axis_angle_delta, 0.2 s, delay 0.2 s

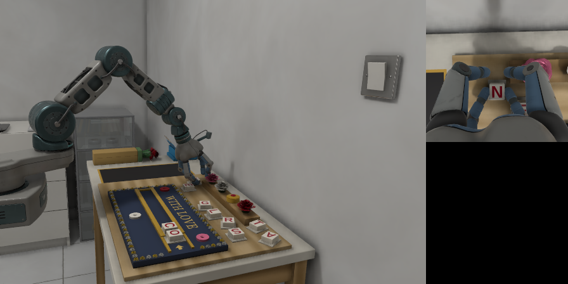R 711 185 43, 41 0 -91, -65 -71 -29, 49, tips 0 -32 156, 32 0 156, 0 36 157, -35 0 157. Camera 271 -1071 484, 35 91 -22, 93 -36 3

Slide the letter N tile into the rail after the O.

position: 0.0 0.0 0.7; gripper: 4.8; thumb: 0.0 -0.1 0.1; index: 0.2 0.0 0.1; middle: 0.0 -0.2 0.1; ring: 0.1 0.0 0.1
